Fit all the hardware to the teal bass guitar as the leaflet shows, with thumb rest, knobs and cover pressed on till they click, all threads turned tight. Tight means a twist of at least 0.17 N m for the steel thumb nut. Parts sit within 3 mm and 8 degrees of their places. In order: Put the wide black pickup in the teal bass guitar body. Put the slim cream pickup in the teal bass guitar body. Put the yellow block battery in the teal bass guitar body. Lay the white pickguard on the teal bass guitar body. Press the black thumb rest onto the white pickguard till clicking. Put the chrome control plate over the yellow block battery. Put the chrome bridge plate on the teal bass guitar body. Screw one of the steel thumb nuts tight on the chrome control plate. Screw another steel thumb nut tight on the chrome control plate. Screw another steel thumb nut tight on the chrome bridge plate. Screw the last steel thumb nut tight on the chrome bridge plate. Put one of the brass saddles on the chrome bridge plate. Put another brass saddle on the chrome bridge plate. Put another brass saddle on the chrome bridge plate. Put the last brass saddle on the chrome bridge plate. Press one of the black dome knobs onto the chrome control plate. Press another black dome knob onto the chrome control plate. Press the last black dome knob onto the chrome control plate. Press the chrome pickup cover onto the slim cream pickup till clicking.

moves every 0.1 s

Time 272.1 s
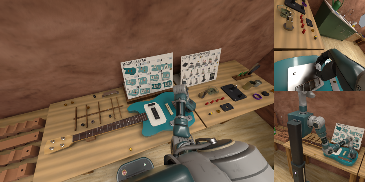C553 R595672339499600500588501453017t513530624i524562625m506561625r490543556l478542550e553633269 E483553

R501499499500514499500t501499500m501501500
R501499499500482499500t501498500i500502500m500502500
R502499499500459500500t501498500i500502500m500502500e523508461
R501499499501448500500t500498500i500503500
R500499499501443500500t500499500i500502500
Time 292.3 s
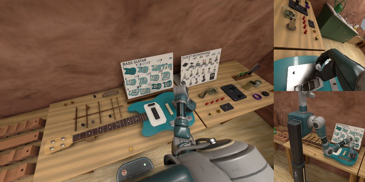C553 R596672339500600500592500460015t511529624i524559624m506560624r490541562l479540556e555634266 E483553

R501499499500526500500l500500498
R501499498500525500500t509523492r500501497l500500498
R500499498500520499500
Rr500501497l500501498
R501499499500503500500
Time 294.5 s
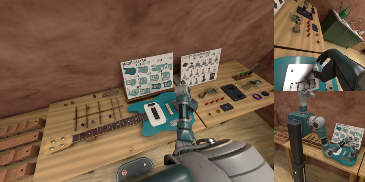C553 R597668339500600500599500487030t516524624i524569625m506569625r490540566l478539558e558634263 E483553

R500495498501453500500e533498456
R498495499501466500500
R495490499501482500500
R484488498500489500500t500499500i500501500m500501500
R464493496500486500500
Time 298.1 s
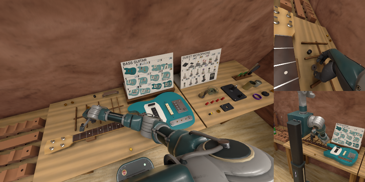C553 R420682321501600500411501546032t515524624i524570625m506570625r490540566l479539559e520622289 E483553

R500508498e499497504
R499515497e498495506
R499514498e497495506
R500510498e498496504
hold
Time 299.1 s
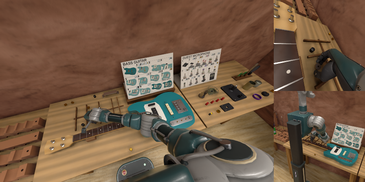C553 R420688320501600499411501546022t515528624i524565626m506565625r490540566l479539559e519621291 E483553

Ri500499500m500499500
Rt500504499i499497499m500498499
Rt501511497i499492498m500493498r500500498l500500498
Rt501518495i499490497m500491497r500500497
Rt501518494i499491497r500500497l501500497
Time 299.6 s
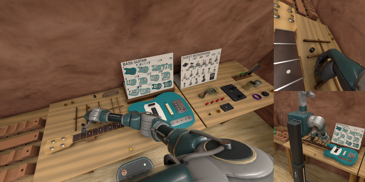C553 R420688320501600499411501546017t515530624i524562625m506563625r490540564l479539558e519621291 E483553

R500499499m500492497r500500497
Ri498491498m500491497r500500497l501501498
Rt502516495r500500497l500500498
Rr500500497l500500498
hold
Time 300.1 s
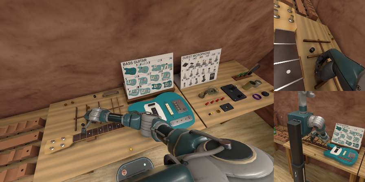C553 R420688320501600499411501546016t515531624i524562626m507563625r490540560l479540554e519621291 E483553

R500496499i499491497m499491496r500501497l500501498
R500489499
R503481502
R509474506r499501499l500501499
R521471513
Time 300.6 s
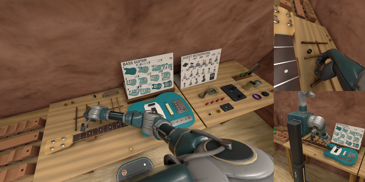C553 R422681321501600500411501546016t515531624i524562626m506563625r490541557l479541552e523620293 E483553

R534470521
R545473527499500500500r500501499l500501499
R550478529
R552484528e547487516
R553489527
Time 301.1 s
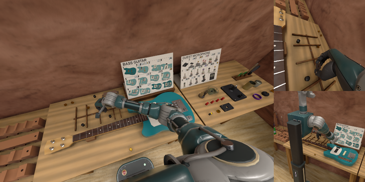C553 R442669333500600499411501546016t515531624i524562626m506563625r490542556l478542551e545616301 E483553

R555492526
R556494525
R557496523
R558498521
R559500519
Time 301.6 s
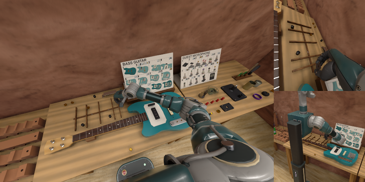C553 R475665348501600499411501546016t515531624i524562626m506563625r490542556l478542551e569608302 E483553

R559500518
R559499516
R560499514
R561499512e536477489
R562500510501501499500e533477488
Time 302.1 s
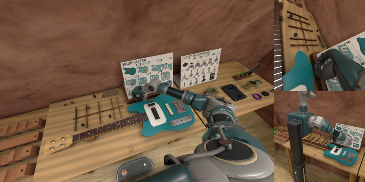C553 R504665356501600499411501545016t515531624i524562626m506563625r490542556l478542551e590597297 E483553

R562499509e530478486
R561499507
R561499505
R562499503
R563499501
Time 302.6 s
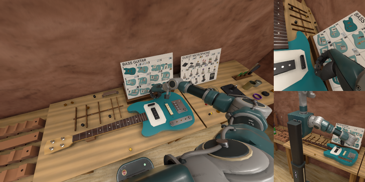C553 R540664361501600500411501546016t515531624i524562626m506563625r490542556l478542551e604586289 E483553

R562499499
R562500497
R562500495
R560500493
R556500492500501499500e508490493
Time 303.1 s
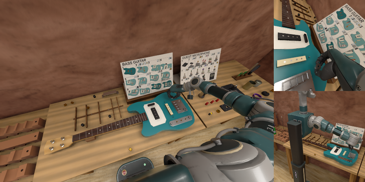C553 R570664360501600500411501546016t515531624i524562626m506563625r490542556l478542551e612579281 E483553

R546501493e505493495
R531503495e501500498
R516504496
hold
hold
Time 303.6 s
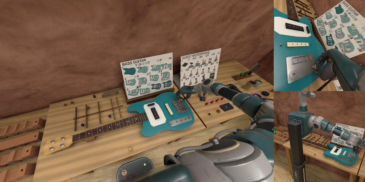C553 R589666358501600500411501546016t515531624i524562626m506563625r490542556l478542551e613577279 E483553

hold
hold
hold
hold
R498498498
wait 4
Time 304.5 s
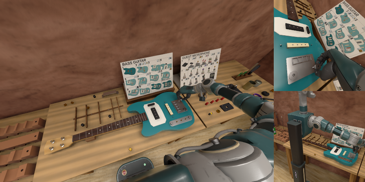C553 R588666358501600500411501546016t515531624i524562626m506563625r490542556l478542551e613577279 E483553

Re498513496
Re497519492
R499500497e495523491
Re494522492
R499500498500500500500e492524492
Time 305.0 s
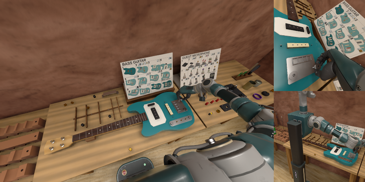C553 R588666358501600500411501546016t515531624i524562626m506563625r490542556l478542551e612585275 E483553

Re490526493
R499500498t502516495i498490497r500501500e488528493
Re486528494
Re484528496
R498499498500500500500e481528498
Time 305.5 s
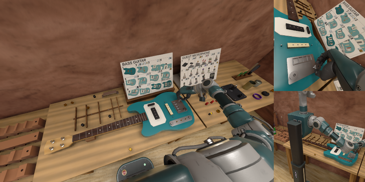C553 R588666358501600500411501546016t516531624i524562626m506563625r490543556l478542551e606599271 E483553

Re479528500
R498499499e477527502
R498499499500499500500e475525504
R498499499e476521506
Re485512505
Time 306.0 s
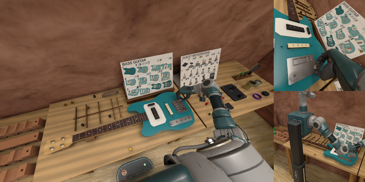C553 R588665358501600500411501546016t516531624i524562626m506563625r490543556l478542551e594613270 E483553

hold
hold
R499501499499500501500
R498504499499500503500
R498507500
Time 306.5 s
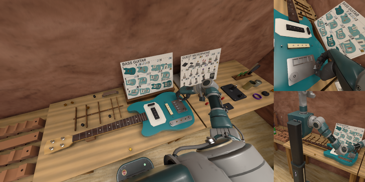C553 R588667358499600499411500546016t516531624i524562626m506563625r490543556l478542551e592614272 E483553

R499509499
R500510498
R499509498
R499505499
hold
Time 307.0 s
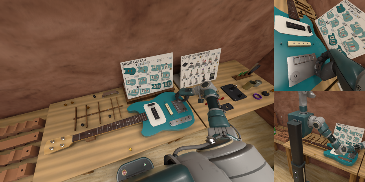C553 R588671358498600499411499546016t516531624i524561626m506562625r490543556l478542551e591614273 E483553

hold
R499500499500515499500
R499500498500531498500
R499500498500544498500t501516496i498491497m500493498
R499500498500552499500e479524463
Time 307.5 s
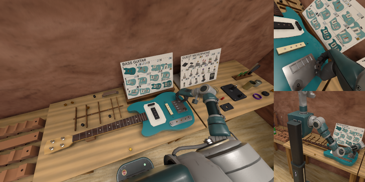C553 R588671358500600499435501576016t515530624i524561625m506562625r490543556l478542551e589619263 E483553

R499500498500556500500
R499500499500556500500e456528480
R499500499500556499500
R499500499499557499500t504515495i499492497m500492497
R499500499499557499500
